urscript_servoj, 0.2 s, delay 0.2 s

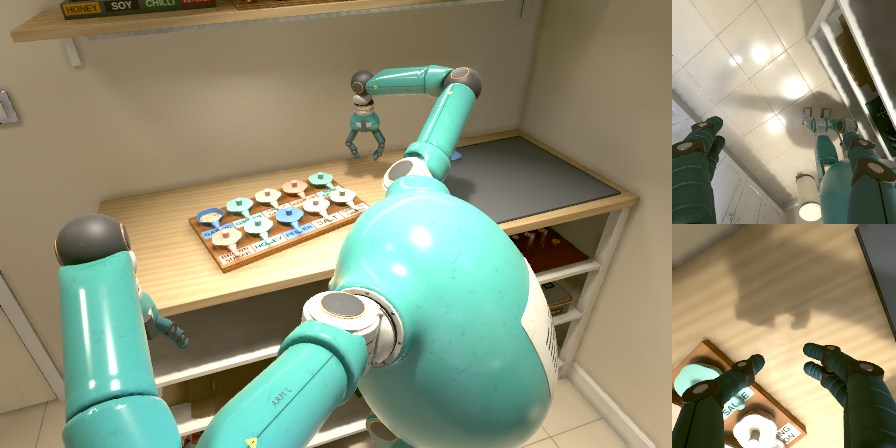R joints 88 133 -75 100 -71 81 -22, 308 -627 961, -1 -10 -99, -98 -22 3, 42, tips 0 -30 145, 12 29 146, -12 29 146. L joints 120 115 -62 127 -57 106 -45, 323 359 1056, 1 0 -100, 0 -100 0, 126, tips 0 75 145, 12 -74 147, -12 -74 147. Torso joints 391. Base. Camera -83 639 1578, 31 -77 -56, -94 -35 -4
servoj([1.5334, 2.3209, -1.3106, 1.7463, -1.2315, 1.4100, -0.3893]) # right
rq_move(170) # right
set_thumb([0.000, -0.030, 0.145]) # right
set_index([0.012, 0.029, 0.146]) # right
set_middle([-0.012, 0.029, 0.146]) # right
servoj([2.0932, 2.0107, -1.0862, 2.2154, -1.0026, 1.8417, -0.7790]) # left
rq_move(0) # left
set_thumb([0.000, 0.075, 0.145]) # left
set_index([0.012, -0.074, 0.147]) # left
set_middle([-0.012, -0.074, 0.147]) # left
set_torso([0.391])
set_base([0.000, 0.000, 0.0000])

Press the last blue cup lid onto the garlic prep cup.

servoj([1.5316, 2.4464, -1.4998, 1.5642, -1.1731, 1.3219, -0.6401]) # right
rq_move(169) # right
set_thumb([0.000, -0.031, 0.145]) # right
set_middle([-0.012, 0.030, 0.146]) # right
servoj([2.0956, 2.0095, -1.0835, 2.2137, -1.0014, 1.8456, -0.7776]) # left
set_torso([0.390])
